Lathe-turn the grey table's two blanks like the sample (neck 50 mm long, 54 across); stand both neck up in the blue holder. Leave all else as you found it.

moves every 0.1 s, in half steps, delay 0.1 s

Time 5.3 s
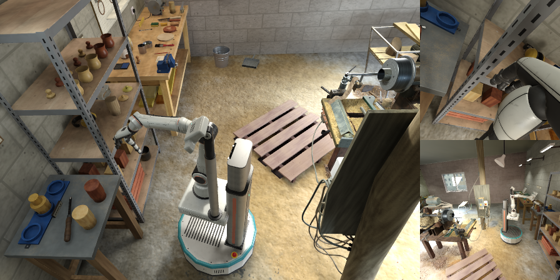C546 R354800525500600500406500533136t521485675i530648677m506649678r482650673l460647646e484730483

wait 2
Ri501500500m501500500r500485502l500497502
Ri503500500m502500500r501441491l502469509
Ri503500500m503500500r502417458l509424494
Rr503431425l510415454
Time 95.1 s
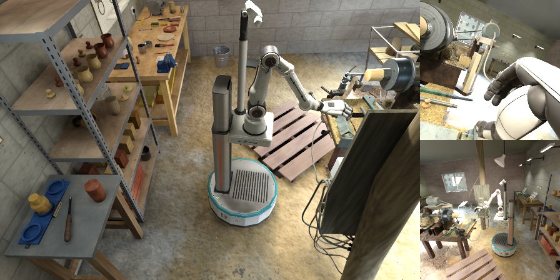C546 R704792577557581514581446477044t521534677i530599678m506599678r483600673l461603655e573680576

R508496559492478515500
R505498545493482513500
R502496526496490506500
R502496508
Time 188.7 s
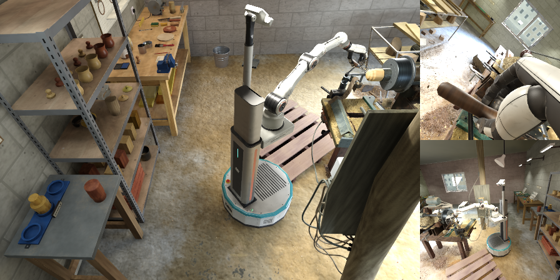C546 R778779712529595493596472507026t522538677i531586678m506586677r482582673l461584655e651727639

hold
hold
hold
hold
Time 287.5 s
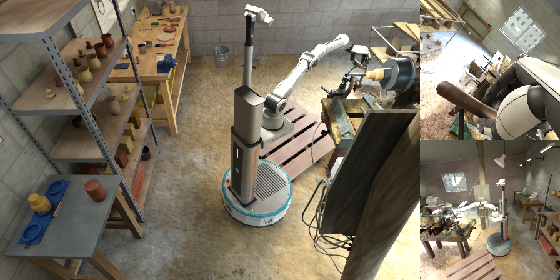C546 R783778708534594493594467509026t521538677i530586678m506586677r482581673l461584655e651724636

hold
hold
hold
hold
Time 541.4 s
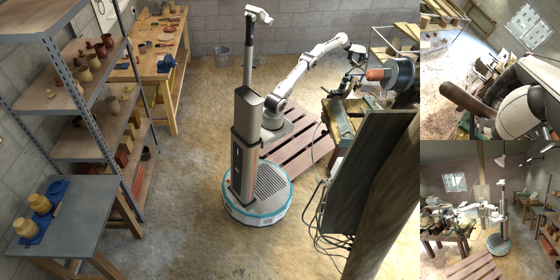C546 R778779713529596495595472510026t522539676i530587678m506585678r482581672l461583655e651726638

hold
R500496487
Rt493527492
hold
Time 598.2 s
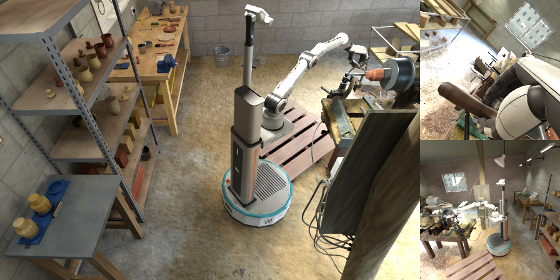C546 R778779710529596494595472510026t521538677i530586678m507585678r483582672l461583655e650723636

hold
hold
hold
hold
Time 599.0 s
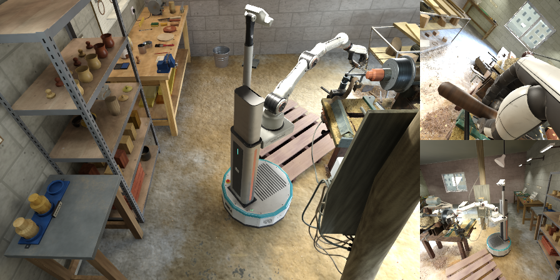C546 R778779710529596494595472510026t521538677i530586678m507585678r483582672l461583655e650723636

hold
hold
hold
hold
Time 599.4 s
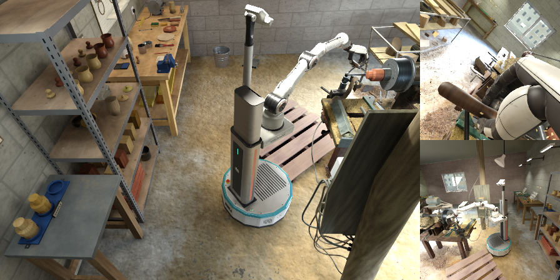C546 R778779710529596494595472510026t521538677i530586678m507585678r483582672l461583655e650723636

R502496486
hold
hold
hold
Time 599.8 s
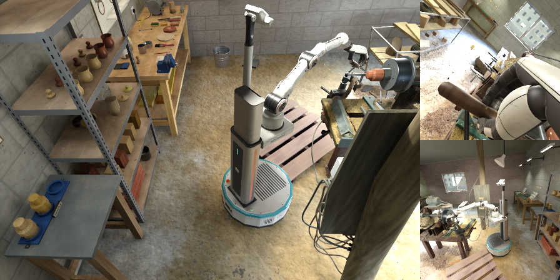C546 R778779710529596494595472510026t521538677i530586678m507585678r483582672l461583655e650723636

hold
hold
hold
hold
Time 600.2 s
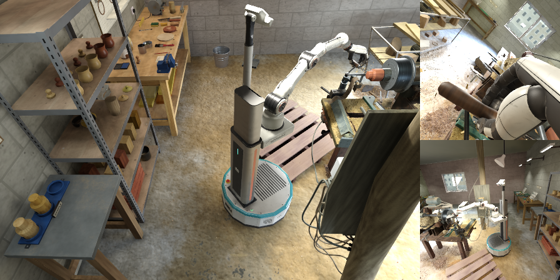C546 R778779710529596494595472510026t521538677i530586678m507585678r483582672l461583655e650723636

hold
hold
hold
hold
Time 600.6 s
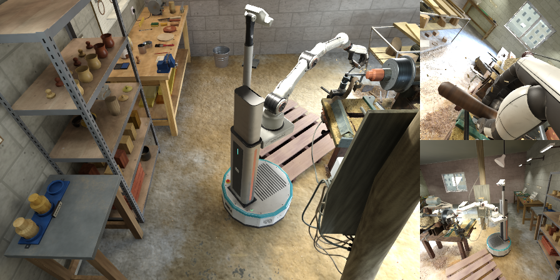C546 R778779710529596494595472510026t521538677i530586678m507585678r483582672l461583655e650723636

hold
hold
Rt495528492
hold
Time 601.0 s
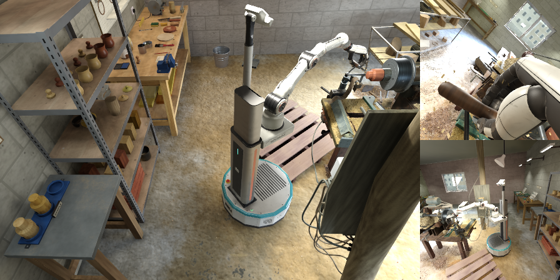C546 R778779710529596494595472510026t521538677i530586678m507585678r483582672l461583655e650723636

hold
hold
hold
hold
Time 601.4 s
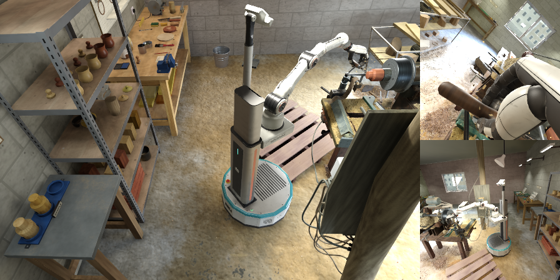C546 R778779709529596494595472510026t521538677i530586678m507585678r483582672l461583655e650723636

hold
hold
hold
hold
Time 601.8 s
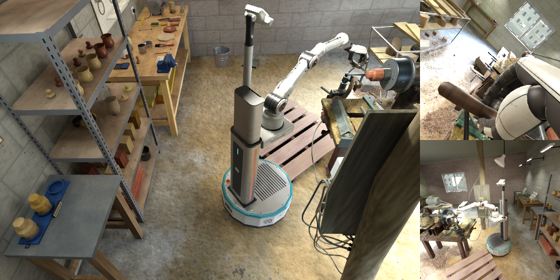C546 R778779709529596494595472510026t521538677i530586678m507585678r483582672l461583655e650723636

hold
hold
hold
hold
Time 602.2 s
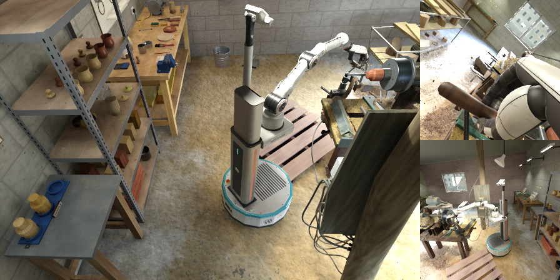C546 R778779709529596494595472510026t521538677i530586678m507585678r483582672l461583655e650723636

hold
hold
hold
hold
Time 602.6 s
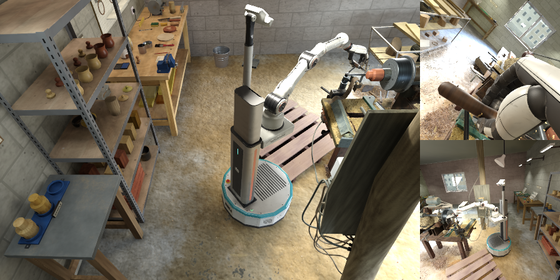C546 R778779709529596494595472510026t521538677i530586678m507585678r483582672l461583655e650723636

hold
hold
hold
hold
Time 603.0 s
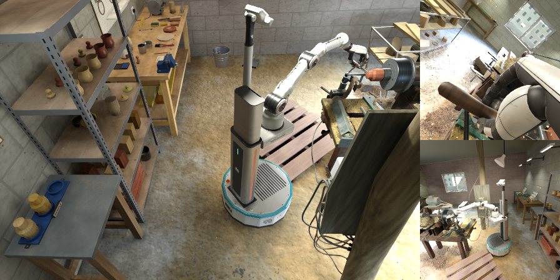C546 R778779709529596494595472510026t521538677i530586678m507585678r483582672l461583655e650723636

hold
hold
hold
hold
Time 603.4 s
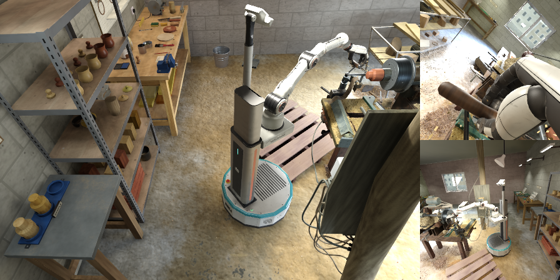C546 R778779709529596494595472510026t521538677i530586678m507585678r483582672l461583655e650723636

R502498486
hold
hold
hold
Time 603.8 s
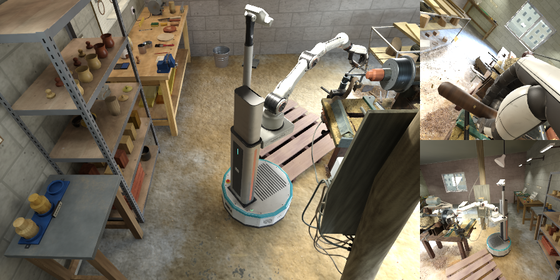C546 R778779709529596494595472510026t521538677i530586678m507585678r483582672l461583655e650723636

hold
hold
hold
hold
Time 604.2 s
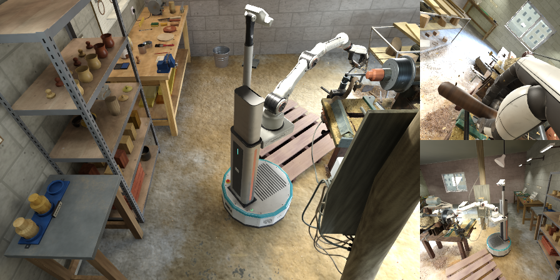C546 R778779709529596494595472510026t521538677i530586678m507585678r483582672l461583655e650723636

hold
hold
hold
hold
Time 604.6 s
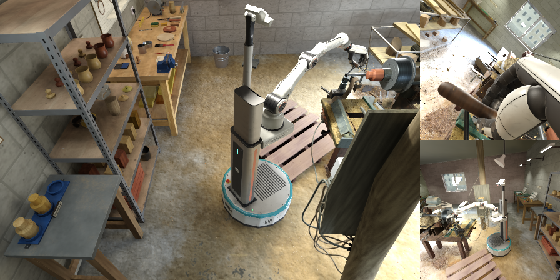C546 R778779709529596494595472510026t521538677i530586678m507585678r483582672l461583655e650723636

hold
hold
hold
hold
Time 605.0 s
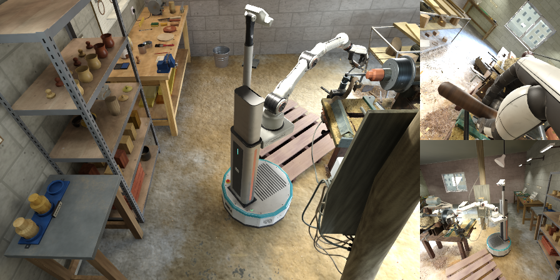C546 R778779709529596494595472510026t521538677i530586678m507585678r483582672l461583655e650723636

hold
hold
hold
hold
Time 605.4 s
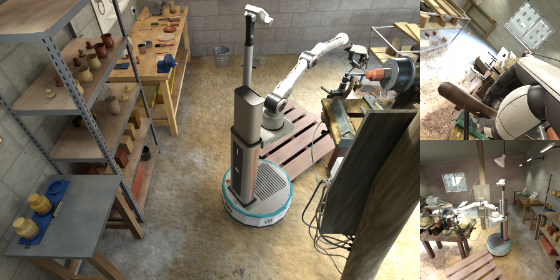C546 R778779709529596494595472510026t521538677i530586678m507585678r483582672l461583655e650723636

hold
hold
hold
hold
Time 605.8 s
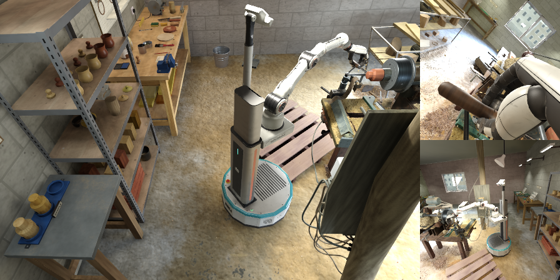C546 R778779709529596494595472510026t521538677i530586678m507585678r483582672l461583655e650723636

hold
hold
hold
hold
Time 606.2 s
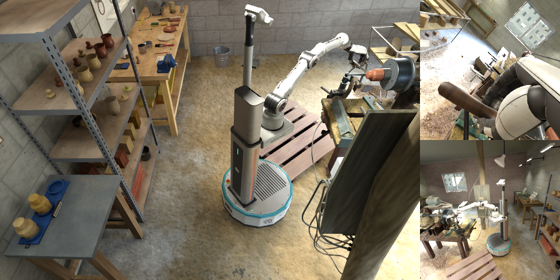C546 R778779709529596494595472510026t521538677i530586678m507585678r483582672l461583655e650723636

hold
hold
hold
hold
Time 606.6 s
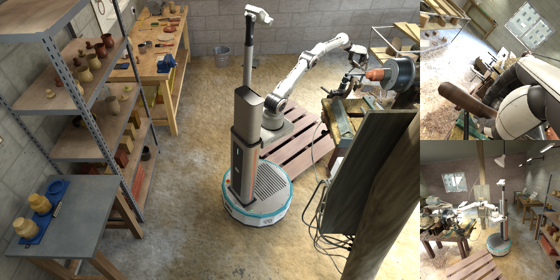C546 R778779709529596494595472510026t521538677i530586678m507585678r483582672l461583655e650723636

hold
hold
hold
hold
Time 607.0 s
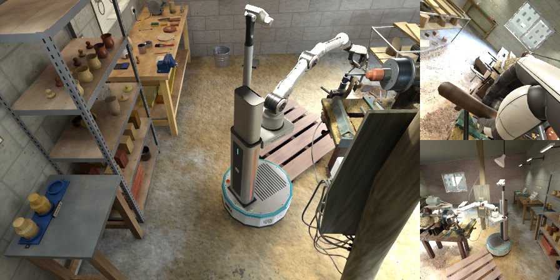C546 R778779709529596494595472510026t521538677i530586678m507585678r483582672l461583655e650723636

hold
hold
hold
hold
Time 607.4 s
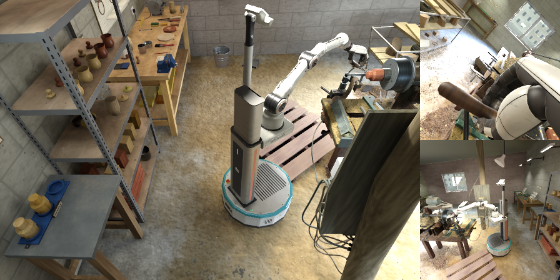C546 R778779709529596494595472510026t521538677i530586678m507585678r483582672l461583655e650723636

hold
R503496487500502500500
hold
hold
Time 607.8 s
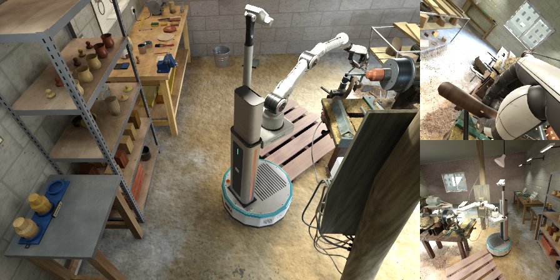C546 R778779709529596494595472509026t521538677i530586678m507585678r483582672l461583655e650723636

R500498487
hold
hold
hold
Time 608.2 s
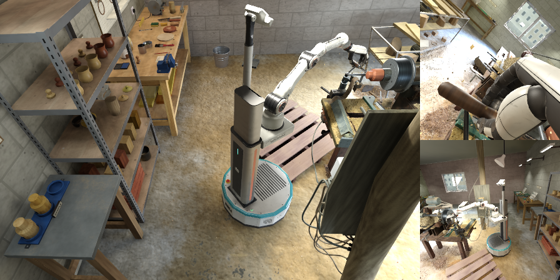C546 R778779709529596494595472509026t521538677i530586678m507585678r483582672l461583655e650722636

hold
Rt496528491m499489495r500499500
hold
hold
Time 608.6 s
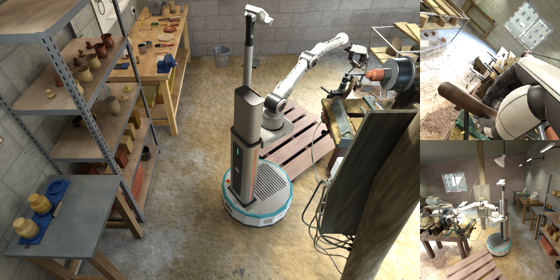C546 R778779709529596494595472509026t521538677i529586678m506585678r483582673l461583655e650722636

hold
hold
hold
hold
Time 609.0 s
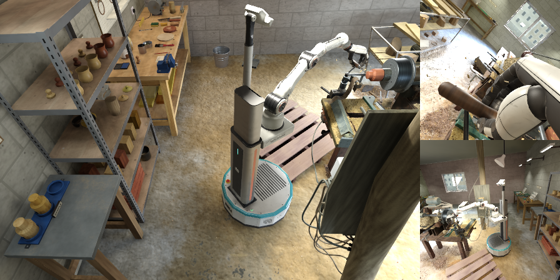C546 R778779709529596494595472510026t521539677i529586678m505585678r482582673l461583655e650722636

hold
hold
hold
hold
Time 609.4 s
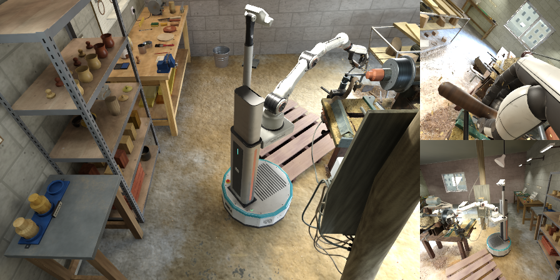C546 R778779709529596494595472510026t521539677i529586678m505585678r482582673l461583655e650722636

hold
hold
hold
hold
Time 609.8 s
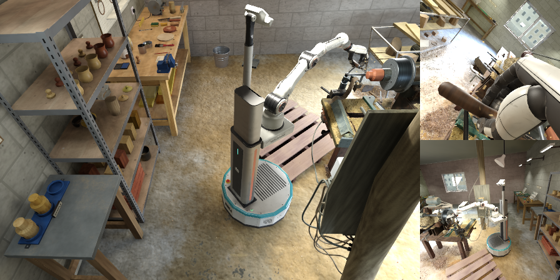C546 R778779709529596494595472509026t521539677i529586678m505585678r482582673l461583655e650722636

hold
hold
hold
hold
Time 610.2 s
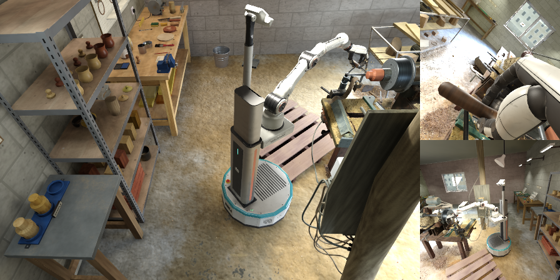C546 R778779709529596494595472509026t521539677i529586678m505585678r482582673l461583655e650722636

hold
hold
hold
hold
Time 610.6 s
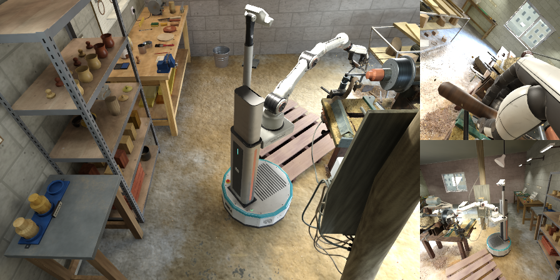C546 R778779709529596494595472509026t521539677i529586678m505585678r482582673l461583655e650722636

R502498486
R502498486497500499500
hold
hold
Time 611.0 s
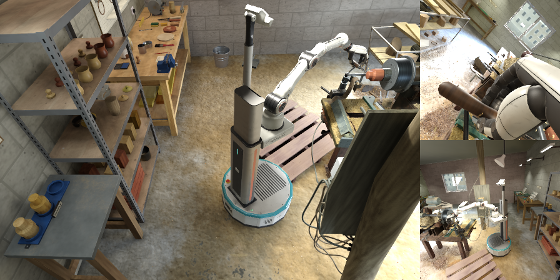C546 R778779709529595493595472510026t521539677i529586678m505585678r482582673l461583655e650722636

Rt495527492r500497499
hold
hold
hold
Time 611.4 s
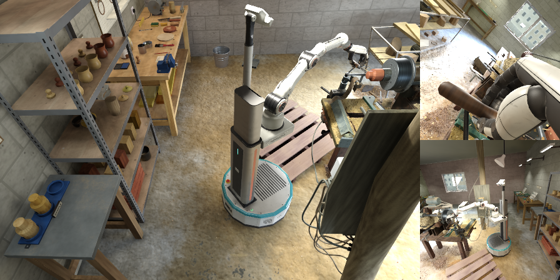C546 R778779709529595493595472510026t521539677i529586678m505585678r482582673l461583655e650722636

hold
hold
hold
hold
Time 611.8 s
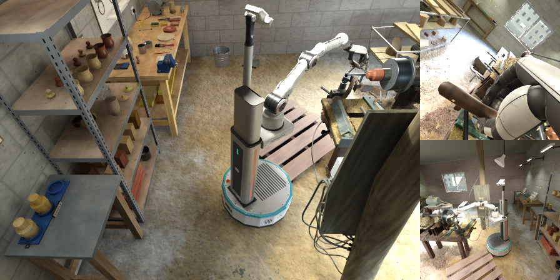C546 R778779709529595493595472510026t521539677i529586678m505585678r482582673l461583655e650722636

hold
hold
hold
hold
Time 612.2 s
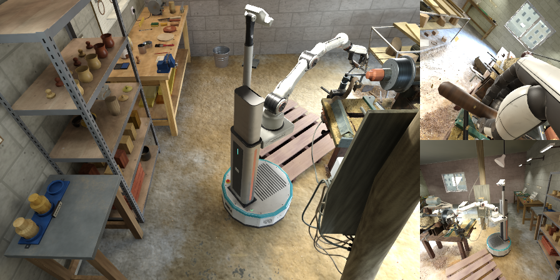C546 R778779709529595493595472510026t521539677i529586678m505585678r482582673l461583655e650722636

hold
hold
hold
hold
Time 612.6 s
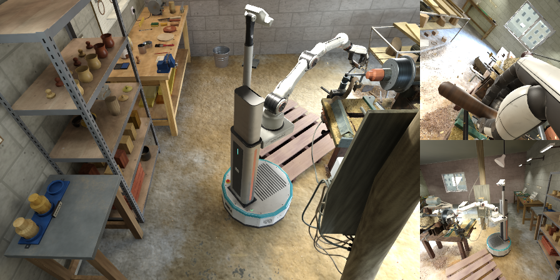C546 R778779709529595493595471510026t521539677i529586678m505585678r482582673l461583655e650722636

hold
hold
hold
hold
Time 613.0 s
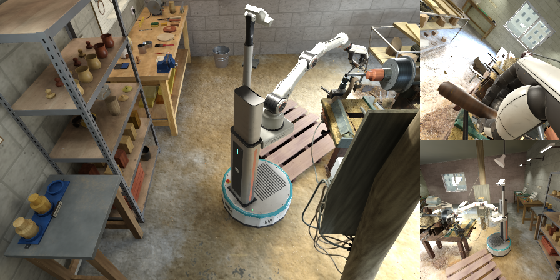C546 R778779709529595493595471510026t521538677i529586678m505585678r482582673l461583655e650722636

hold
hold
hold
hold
